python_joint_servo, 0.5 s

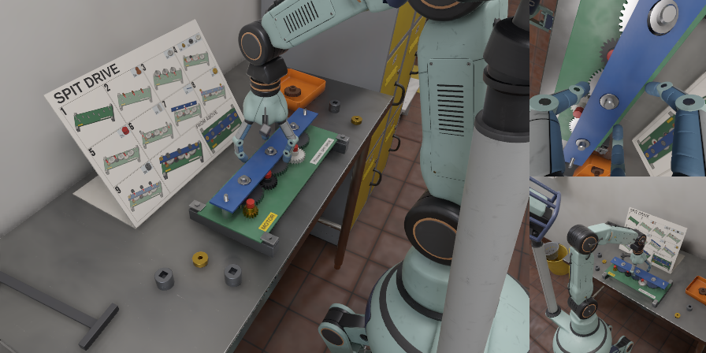R joints 11 -1 117 1 53 -12, 358 -76 942, -1 -2 -100, 100 -1 -1, 88, tips 0 -53 147, 45 26 146, -45 26 147. Torso joints 164. Base. Camera 9 547 1499, 36 -65 -67, -87 -50 1
arm.servo_j([0.200, -0.010, 2.036, 0.026, 0.928, -0.205])
arm.gripper.move(0.088)
arm.move_thumb(0.000, -0.053, 0.147)
arm.move_index(0.045, 0.026, 0.146)
arm.move_middle(-0.045, 0.026, 0.147)
torso.move(0.164)
base.move(0.000, 0.000, 0.000)

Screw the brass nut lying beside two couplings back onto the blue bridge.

arm.servo_j([0.078, -0.092, 1.992, 0.004, 1.045, -0.705])
arm.gripper.move(0.065)
arm.move_thumb(0.000, -0.040, 0.147)
arm.move_index(0.034, 0.020, 0.147)
arm.move_middle(-0.034, 0.020, 0.147)
